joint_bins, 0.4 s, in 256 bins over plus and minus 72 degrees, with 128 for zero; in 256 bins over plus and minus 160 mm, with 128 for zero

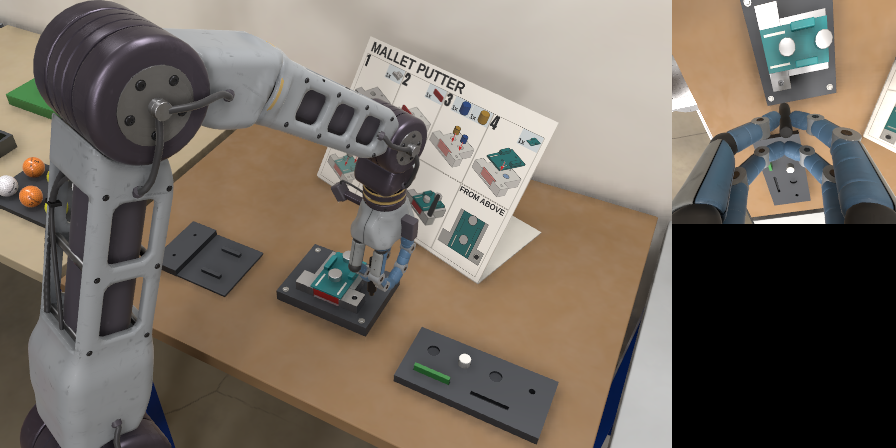R joints 18 13 115 0 51 -8, 739 -144 123, 0 -1 -100, 98 -17 0, 7, tips 18 -10 146, 18 13 146, -18 5 143, -18 -5 143. Torso joints 332. Base. Camera 108 -421 842, 65 36 -67, 48 -88 -1

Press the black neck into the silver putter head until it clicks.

123 129 131 128 124 133 0 128 128 128 128 128 128 128 128 128 128 128 128 128 128 128 128
